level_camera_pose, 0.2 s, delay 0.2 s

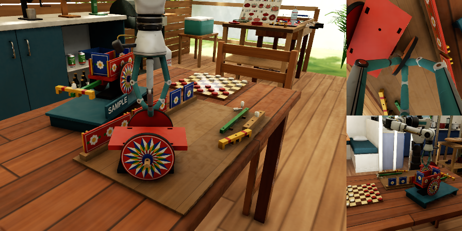R -51 288 672, 1 100 -3, -5 3 100, 3, tips 0 -12 198, 4 4 199, -4 4 199. Base. Camera 410, 1 41 91, 100 -2 0
R487572418501600497495503600003t500500500i500500500m500500500 B500500500

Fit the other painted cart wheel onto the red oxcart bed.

R487572415501600497495503600013t500515494i481486490m519487490
